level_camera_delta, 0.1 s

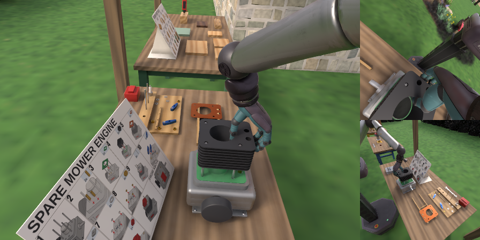R 178 417 491, -26 97 2, 97 26 1, 42, tips 15 23 124, 20 80 125, 4 79 125, -13 77 121, -28 74 109. Base. Camera 628, 1 59 81, 100 -3 0

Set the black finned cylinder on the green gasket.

R500529500500500502485t504550474i500469492m500481495r500492499l500499500 B500500500
